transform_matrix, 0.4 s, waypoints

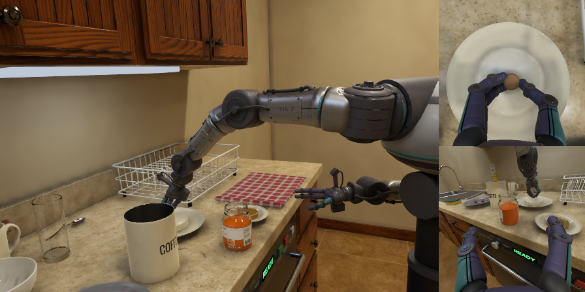R 219 182 95, 21 97 -6, 98 -22 0, 83, tips 0 -50 96, 8 49 97, -8 49 97. L 412 494 50, 37 30 -88, 62 -79 0, 12, tips 0 13 95, 8 -11 96, -8 -9 96. Camera -458 602 408, 94 -29 -21, -30 -95 -6
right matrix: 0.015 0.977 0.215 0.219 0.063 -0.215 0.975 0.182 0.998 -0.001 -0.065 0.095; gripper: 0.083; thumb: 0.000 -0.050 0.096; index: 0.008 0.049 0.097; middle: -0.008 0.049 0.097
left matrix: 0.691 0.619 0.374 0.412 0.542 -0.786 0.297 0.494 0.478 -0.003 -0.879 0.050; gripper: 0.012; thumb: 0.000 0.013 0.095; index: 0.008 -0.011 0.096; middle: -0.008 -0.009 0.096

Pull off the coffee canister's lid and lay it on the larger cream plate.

right thumb: 0.000 -0.051 0.096
left matrix: 0.692 0.619 0.373 0.412 0.542 -0.786 0.298 0.494 0.477 -0.004 -0.879 0.050; gripper: 0.013; thumb: 0.000 0.014 0.095; index: 0.008 -0.012 0.097; middle: -0.008 -0.010 0.096
